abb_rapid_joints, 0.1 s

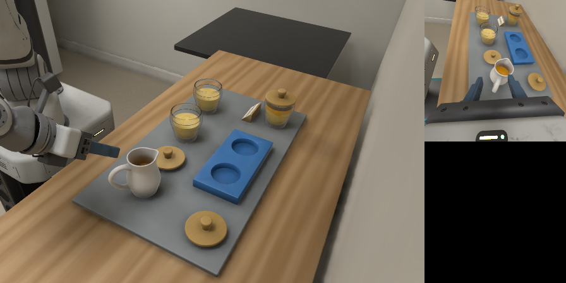R joints 39 14 120 46 77 24, 436 -105 956, 20 74 -64, 97 -5 25, 54. Torso joints 379. Camera 856 -452 1394, -36 69 -62, 86 50 6
MoveAbsJ [39.2,14.0,119.6,45.8,77.3,24.0], vmax, fine, tool0;
g_MoveTo 54.1;
Set_torso [378.8];

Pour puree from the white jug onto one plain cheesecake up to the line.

MoveAbsJ [43.2,17.8,122.2,54.2,78.6,30.2], vmax, fine, tool0;
